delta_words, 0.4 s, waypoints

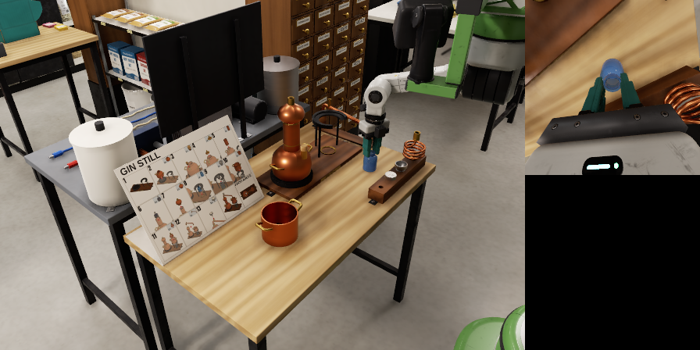R 351 847 1378, 0 100 0, 91 0 42, 30. Base. Camera 921, -2 56 83, 100 4 0

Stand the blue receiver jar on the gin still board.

R left 21 up 62 away 18 tipaway 0 close 30 B500500500
